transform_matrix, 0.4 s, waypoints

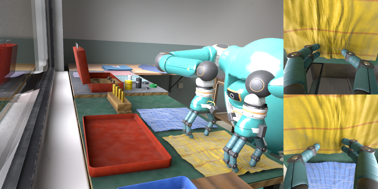R 390 71 19, 1 0 -100, 100 -1 1, 56, tips 0 -37 146, 12 36 146, -12 36 147. L 385 286 20, 2 0 -100, -100 1 -2, 55, tips 0 37 145, 12 -36 147, -12 -36 146. Base. Camera 865 696 349, -35 -90 -25, -94 34 6
right matrix: 0.014 1.000 0.013 0.390 1.000 -0.014 0.000 0.071 0.000 0.013 -1.000 0.019; gripper: 0.056; thumb: 0.000 -0.037 0.146; index: 0.012 0.036 0.146; middle: -0.012 0.036 0.147
left matrix: -0.011 -1.000 0.020 0.385 -1.000 0.011 -0.002 0.286 0.002 -0.020 -1.000 0.020; gripper: 0.055; thumb: 0.000 0.037 0.145; index: 0.012 -0.036 0.147; middle: -0.012 -0.036 0.146
base: 0.000 0.000 0.000

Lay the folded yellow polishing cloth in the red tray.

right matrix: 0.012 1.000 0.011 0.390 1.000 -0.012 0.001 0.071 0.001 0.011 -1.000 0.014; index: 0.012 0.035 0.147; middle: -0.012 0.035 0.147
left matrix: -0.010 -1.000 0.015 0.385 -1.000 0.010 -0.003 0.286 0.003 -0.015 -1.000 0.015; gripper: 0.056; index: 0.012 -0.035 0.147
